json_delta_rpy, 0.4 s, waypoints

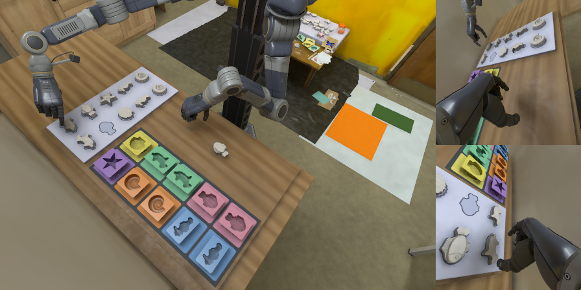R 725 -257 95, 23 -10 -97, 41 91 0, 41, tips 15 8 124, 15 85 126, 6 43 74, -10 41 66, -22 39 59. L 405 104 79, 0 0 -100, -59 81 -1, 41, tips 15 -8 124, 15 -85 126, 7 -44 74, -10 -41 66, -21 -40 59. Base. Camera 819 495 783, -45 -29 -84, -62 78 6

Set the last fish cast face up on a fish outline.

{"right": {"position": {"x": 0.0, "y": 0.3, "z": 0.1}, "grip": 0.42, "thumb": {"thumb_x": 0.0, "thumb_y": 0.1, "thumb_z": 0.0}, "index": {"index_x": 0.0, "index_y": 0.2, "index_z": 0.0}, "middle": {"middle_x": 0.0, "middle_y": 0.0, "middle_z": 0.3}, "ring": {"ring_x": -0.1, "ring_y": 0.0, "ring_z": -0.6}, "little": {"little_x": 0.2, "little_y": 0.0, "little_z": 0.1}}, "left": {"position": {"x": 18.0, "y": 145.0, "z": -8.2}, "rotation": {"roll": 0.1, "pitch": 0.5, "yaw": 28.2}, "grip": 0.42, "thumb": {"thumb_x": 0.0, "thumb_y": -0.3, "thumb_z": 0.0}, "middle": {"middle_x": 0.0, "middle_y": 0.0, "middle_z": 0.1}, "ring": {"ring_x": 0.0, "ring_y": -0.1, "ring_z": 0.2}, "little": {"little_x": 0.3, "little_y": 0.0, "little_z": 0.0}}}
